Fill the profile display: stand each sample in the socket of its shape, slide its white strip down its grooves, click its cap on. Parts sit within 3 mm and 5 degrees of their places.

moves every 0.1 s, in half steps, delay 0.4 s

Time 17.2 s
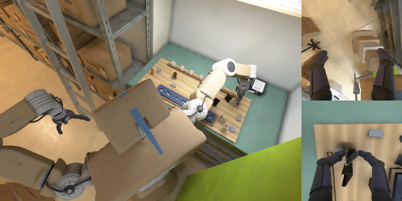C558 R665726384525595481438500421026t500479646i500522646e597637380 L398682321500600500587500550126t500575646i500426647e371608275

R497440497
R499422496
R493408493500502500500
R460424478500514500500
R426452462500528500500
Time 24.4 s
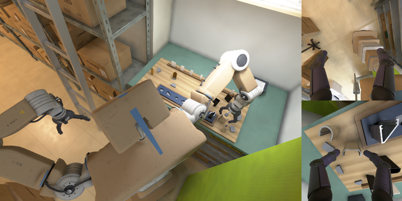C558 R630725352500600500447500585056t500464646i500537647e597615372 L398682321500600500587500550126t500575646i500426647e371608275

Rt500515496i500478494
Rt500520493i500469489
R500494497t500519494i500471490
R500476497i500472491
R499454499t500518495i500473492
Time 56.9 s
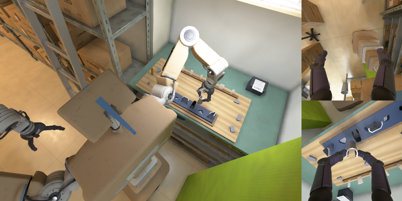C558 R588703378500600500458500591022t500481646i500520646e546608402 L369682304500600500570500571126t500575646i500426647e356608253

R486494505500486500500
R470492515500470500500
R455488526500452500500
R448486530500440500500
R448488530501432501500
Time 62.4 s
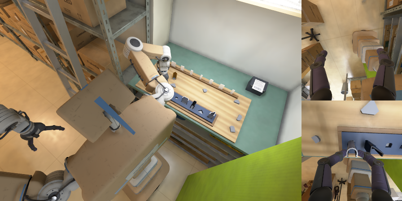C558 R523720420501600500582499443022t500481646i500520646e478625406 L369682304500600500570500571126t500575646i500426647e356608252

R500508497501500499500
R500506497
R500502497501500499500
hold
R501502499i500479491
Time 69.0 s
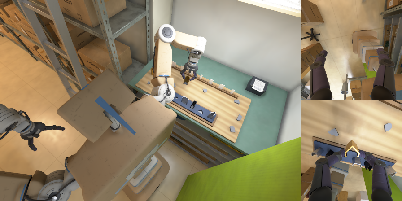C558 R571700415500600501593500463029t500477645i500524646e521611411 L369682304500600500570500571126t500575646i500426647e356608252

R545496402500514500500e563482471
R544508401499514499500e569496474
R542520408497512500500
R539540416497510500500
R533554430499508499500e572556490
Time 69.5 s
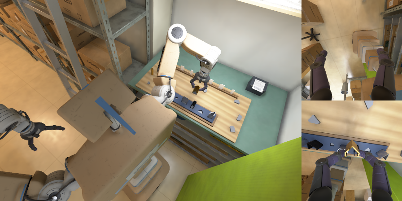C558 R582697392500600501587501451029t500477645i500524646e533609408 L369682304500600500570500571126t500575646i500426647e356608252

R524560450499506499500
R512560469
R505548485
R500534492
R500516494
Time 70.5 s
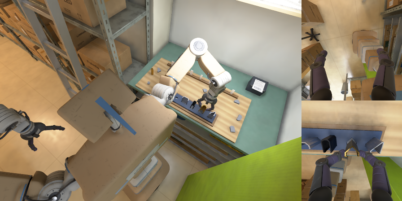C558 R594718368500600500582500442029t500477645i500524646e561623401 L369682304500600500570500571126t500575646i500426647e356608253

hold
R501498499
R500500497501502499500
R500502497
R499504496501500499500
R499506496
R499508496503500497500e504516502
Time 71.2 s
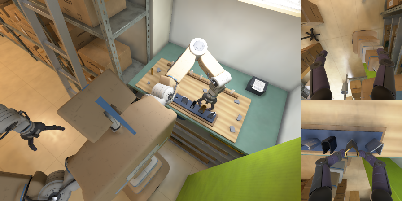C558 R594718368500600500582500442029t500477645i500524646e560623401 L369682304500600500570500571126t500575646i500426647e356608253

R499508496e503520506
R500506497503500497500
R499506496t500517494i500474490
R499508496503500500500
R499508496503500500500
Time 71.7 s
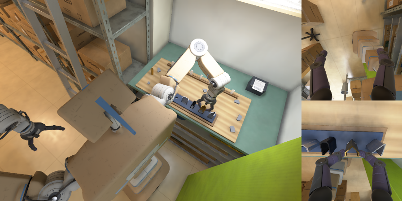C558 R594720368501600501581499442029t500477645i500524646e561625402 L369682304500600500570500571126t500575646i500426647e356608253

R500506497503500497500
R499506496
R499504496501500499500
hold
hold
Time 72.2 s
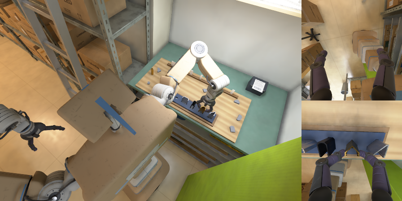C558 R594723368503600503581500442029t500477645i500524646e562628401 L369682304500600500570500571126t500575646i500426647e356608253

Rt500513496i500480493
Rt500504499i500493498
R500498497t500499500i500501500
Rt500497500i500503500
R500496497t500495500i500505500
R500492497t500493500i500507500
R500474497i500505500
R500454497t500498500i500501500
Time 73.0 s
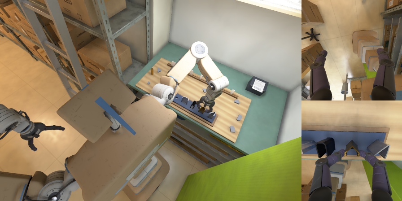C558 R593724368504600504581499442033t500476646i500525646e563629401 L369682304500600500570500571126t500575646i500426647e356608253

R499430499
R493412504500498500500e465438500
R474416525500494500500e442426505
R456432547501486501500
R443456565500474503500
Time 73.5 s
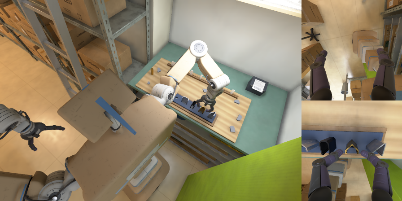C558 R593717368504600504581499442045t500469646i500531646e560624402 L369682304500600500570500571126t500575646i500426647e356608253

R433480574499460501500
R430498577499450501500
R430508577500444503500
R430512574500440503500
R431512573499438501500
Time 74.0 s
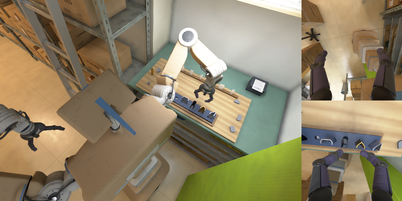C558 R585701378504600505587499451044t500469646i500530646e544611406 L369682304500600500570500571126t500575646i500426647e356608253

R433512574499436501500
R431514576500432503500
R434514573501432501500
R434514573500430500500
R434512570500430500500
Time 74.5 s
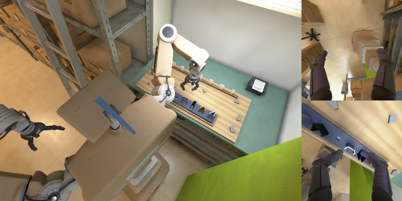C558 R566703399501600504600499501044t500469646i500530646e519611412 L369682304500600500570500571126t500575646i500426647e356608253

R433512571500430500500
R436512572501432501500
R436512572501432501500
R434514573500432500500
R433514574501434499500e475518496
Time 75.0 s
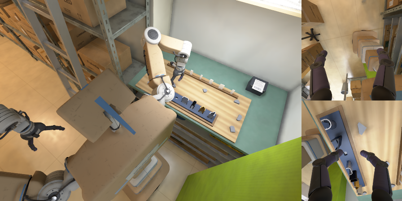C558 R547708420499600502578500562044t500469646i500530646e500616412 L369682304500600500570500571126t500575646i500426647e356608252

R431514576503434500500
R431512576503438500500
R434512573503446500500
R434514573503448500500
R443512565503458500500
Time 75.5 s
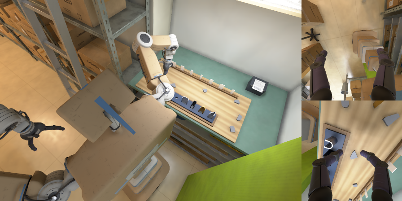C558 R529713440499600499525501597044t500469646i500530646e490622411 L369682304500600500570500571126t500575646i500426647e356608252

R454508554501470501500
R466504540501480501500
R479502525503488500500
R491498511503494500500
R497496503
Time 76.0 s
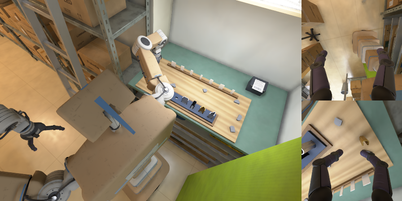C558 R509717462500600499472501596044t500469646i500530646e492630415 L369682304500600500570500571126t500575646i500426647e356608252

hold
hold
hold
hold
R502498496
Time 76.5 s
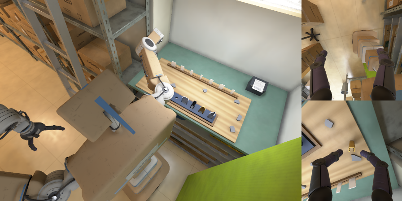C558 R505718467500600499464501593044t500469646i500530646e495632416 L369682304500600500570500571126t500575646i500426647e356608252

hold
hold
R502496496
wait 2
R500508494
R500522494
R500526494
R502524496t500505500i500495500
R502518496t500511500i500489500
R500508497t500511500i500489500
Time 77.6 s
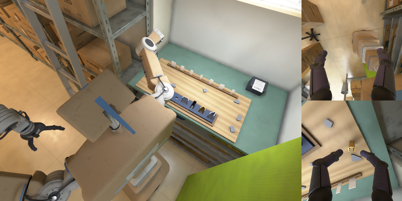C558 R505720467500600499464500593044t500469646i500530646e494634416 L369682304500600500570500571126t500575646i500426647e356608252

R500502497t500511500i500489500
Rt500503499i500496499
Rt500511496i500484494
Rt500503499i500496499
Rt500511496i500484494
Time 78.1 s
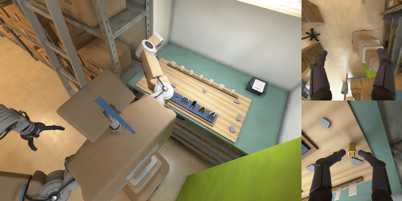C558 R505726467500600499464501593024t500480646i500521646e494637417 L369682304500600500570500571126t500575646i500426647e356608252

Rt500520492i500472487
R500492494t500524488i500466481
R502478493t500522489i500469483
R506462486500504500500t500521490i500470484e493470493
R524454461500524500500t500519491i500471486e478452482
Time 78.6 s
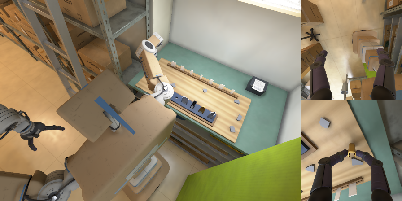C558 R505726467500600499464500593015t500484645i500516645e494637417 L369682304500600500570500571126t500575646i500426647e356608252

R540454438500548500500i500472486
R548458428500562500500t500518492i500473487
R547466431499568499500
R544472436499570499500
R542472439499570499500t500517492i500474487
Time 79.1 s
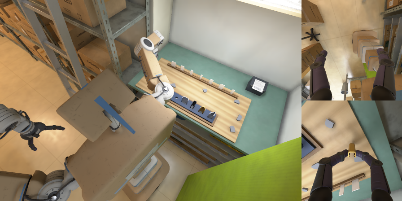C558 R509718462499600500476500597013t500485645i500515645e490628413 L369682304500600500570500571126t500575646i500426647e356608252

R539472442497570500500
R537474443497570500500e506466486
R537474446499570499500
R537474446499570499500
R536476447499568499500
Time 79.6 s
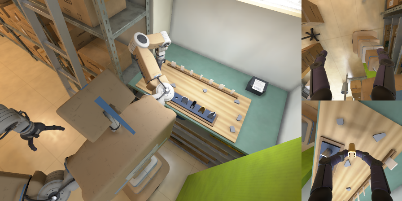C558 R520711446500600501532499595013t500485645i500515645e486620409 L369682304500600500570500571126t500575646i500426647e356608252

R536478447499568501500
R537478446499568501500
R539480445497568500500
R539482442499570499500e517478492
R540486440499568499500e520480495
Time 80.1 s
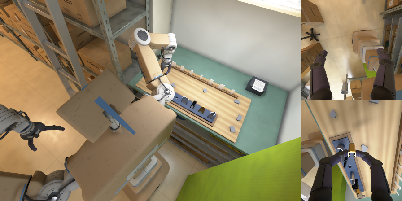C558 R529705432500600501583499555013t500485645i500515645e488612405 L369682304500600500570500571126t500575646i500426647e356608252

R544494436499566499500e525486501
R547504431499568499500
R547524431497566500500
R543544438499558501500
R533558453500536500500
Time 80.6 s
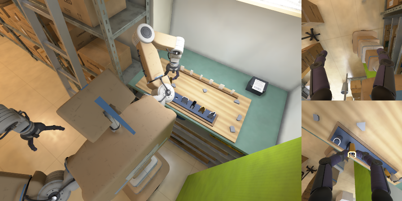C558 R540700417500600501600500493013t500485645i500515645e493605404 L369682304500600500570500571126t500575646i500426647e356608252

R521562472
R507550487499502499500
R502532493
R499514496
R500502497
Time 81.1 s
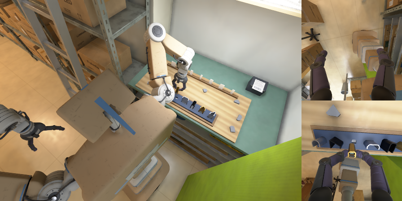C558 R552711401500600500582500442013t500485645i500515645e510611411 L369682304500600500570500571126t500575646i500426647e356608252

hold
hold
hold
hold
hold
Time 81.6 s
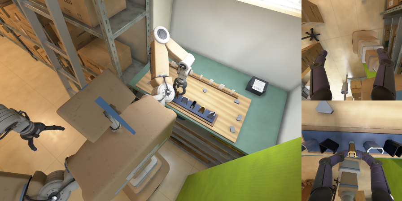C558 R552718400500600499582500442013t500485645i500515645e512615414 L369682304500600500570500571126t500575646i500426647e356608252

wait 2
R500498500
R501502501
R501504501
R500506497501500499500
R499508496
R500508494504500499500
R502508496
R500508497
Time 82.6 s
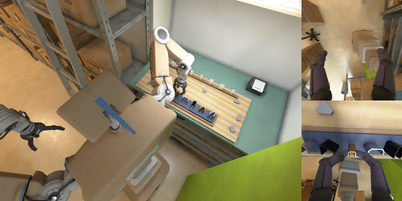C558 R552719401500600499582500442013t500485645i500515645e512616414 L369682304500600500570500571126t500575646i500426647e356608252

R500508497501500499500
R499508496
R499508496503500500500
R499508496504500499500
R500506497
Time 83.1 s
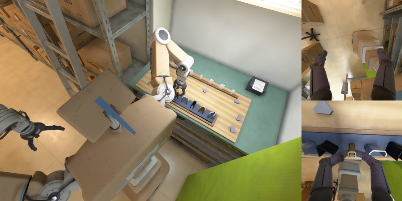C558 R552722400501600502582500442013t500485645i500515645e513618415 L369682304500600500570500571126t500575646i500426647e356608252

hold
hold
hold
R500500497t500513495i500480492
R500498497t500505499i500493498
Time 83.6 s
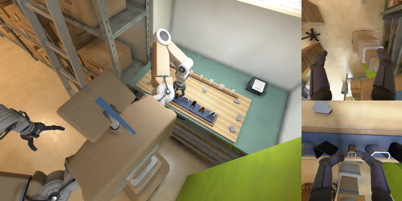C558 R552724400502600504582500442013t500485645i500515645e514619416 L369682304500600500570500571126t500575646i500426647e356608252

Rt500499500i500501500
Rt500497500i500503500
R500496497t500495500i500504500
R500492497
R500476497t500497500
R501456499t500499501i500502501
R504430504t500504499i500494499
R510416513500502500500t500502501i500498501
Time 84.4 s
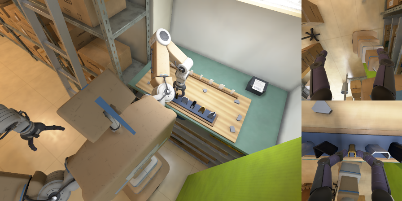C558 R552724400502600504582500442023t500480645i500520646e514619415 L369682304500600500570500571126t500575646i500426647e356608252

R523434542499514501500t500506498i500491497e481460474
R539460571499526501500t500499501i500501501e503482489
R547484588499540501500e524502505
R548502592499554501500t500498501e541512511
R547514591499562501500e552516512
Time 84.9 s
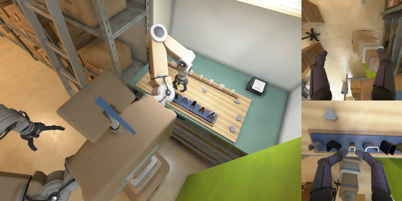C558 R554708405502600504579500439018t500482646i500517646e508608409 L369682304500600500570500571126t500575646i500426647e356608253

R545518589500566500500e561518509
R545520589503568500500
R547520588503570500500
R547520588503566500500
R544520588503560500500
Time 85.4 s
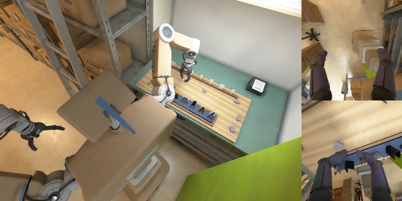C558 R567708429502600500540499409020t500481646i500518647e521611411 L369682304500600500570500571126t500575646i500426647e356608252

R539518576503548500500
R532514563503538500500
R523508545503526500500
R517506530503516500500
R511502514
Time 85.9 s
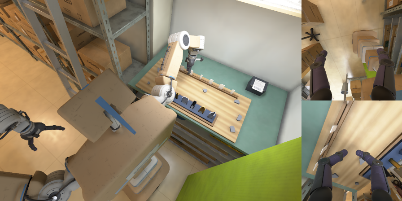C558 R578714451501600498488499401020t500481646i500518647e539619411 L369682304500600500570500571126t500575646i500426647e356608252

hold
R500496497503500500500
hold
hold
hold
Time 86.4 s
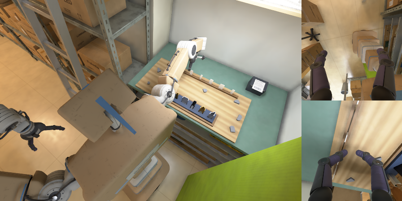C558 R583716461500600499471499404020t500481646i500518647e551630410 L369682304500600500570500571126t500575646i500426647e356608252

hold
hold
R499496496
hold
R499496496
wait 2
B500498496
B499493483
B497487466
B496481451
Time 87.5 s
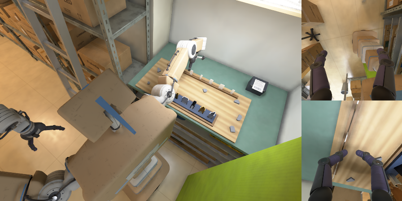C558 R582716461500600500471500404020t500481646i500518647e551630410 L369682304500600500570500571126t500575646i500426647e356608252

B495477442
B494475436
B494476437
B495479444
B496483456
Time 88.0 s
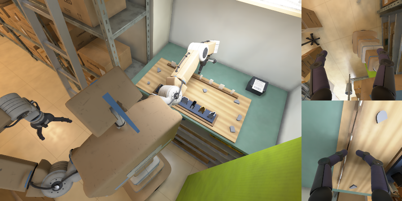C558 R606716450500600500460500408020t500481646i500518647e566630405 L376682319500600500578500563126t500575646i500426647e357608266

B498489473
hold
hold
hold
hold
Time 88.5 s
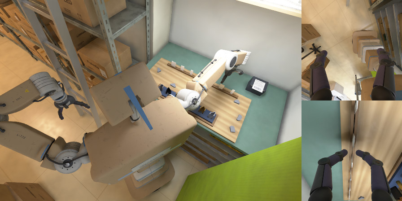C558 R646716425500600500443500418020t500481646i500518647e599629387 L394682344500600500589500546126t500575646i500426647e365608298

hold
hold
hold
hold
R499510493
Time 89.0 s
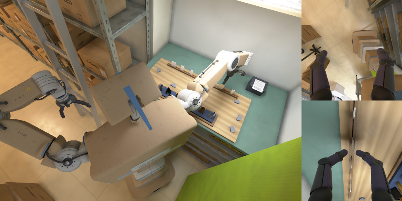C558 R646716425500600500442500418020t500481646i500518647e600630387 L394682344500600500589500545126t500575646i500426647e365608299

R499526490t500505500i500495500
R500532492
R499528493t500505500i500495500
R499520496t500505500i500495500
R497510497t500505500i500495500
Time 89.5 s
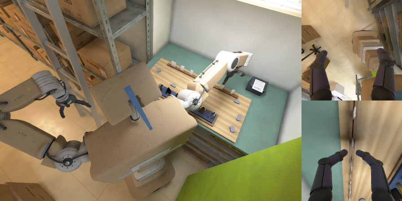C558 R646718425500600500442500418020t500481646i500518647e600630387 L394682344500600500589500545126t500575646i500426647e365608299

Rt500505500i500495500
Rt500505500i500494500
Rt500505500i500494500 L500498497
Rt500503498i500495497
Rt500508496i500487493
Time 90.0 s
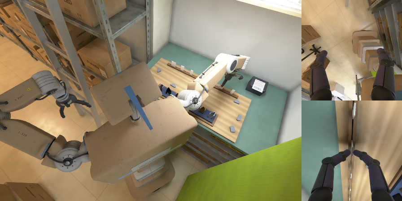C558 R646725424500600500442500418002t500491646i500510647e600635388 L394682344500600500589500545126t500575646i500426647e365608299

Rt500513492i500479488
Rt500514492i500479488
R499496496t500514493i500479489
hold
R500496494
hold
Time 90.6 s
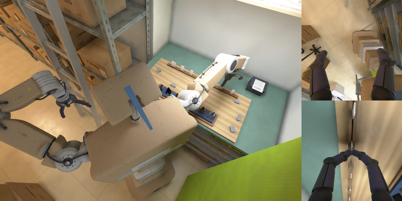C558 R646725424500600500442500418000t500493646i500507646e600635388 L394682344500600500589500545126t500575646i500426647e365608299

hold
hold
R497474497
R497450497
R494422497
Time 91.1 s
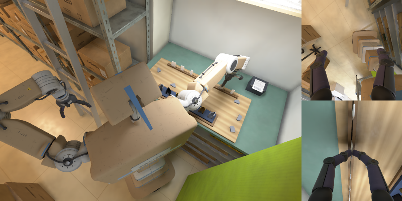C558 R646725424500600500442500418000t500493645i500507646e600635388 L394682344500600500589500545126t500575646i500426647e365608299

R487408495
R462408492
R434422485
R413440483
R399460483
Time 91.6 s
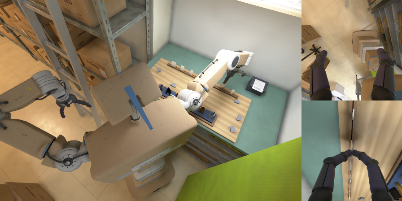C558 R645710424500600500442501418000t500493645i500507646e598624387 L394682344500600500589500545126t500575646i500426647e365608299

R392474481
R392484481497500503500
R389488481
R389492481497500503500
R387494480497500503500e412472494
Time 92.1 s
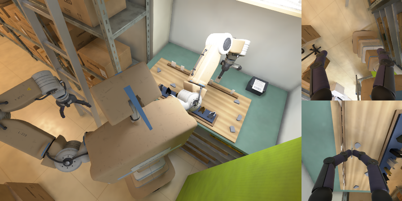C558 R622697420501600501442501418000t500493645i500507646e575604391 L394682344500600500589500545126t500575646i500426647e365608299

R387494480
R392492481497500503500
R392492481
R392494481497500503500
R389494481
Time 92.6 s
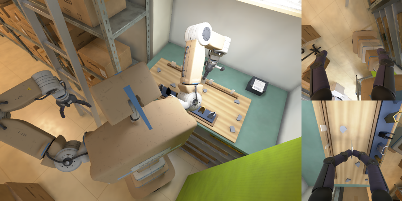C558 R592695416500600500442500419000t500493645i500507646e549595391 L394682344500600500589500545126t500575646i500426647e365608299

R392494481497498503500e426492460
R393494483e432494457
R396502483e433502461
R400512481e437510468
R414526485e450518481
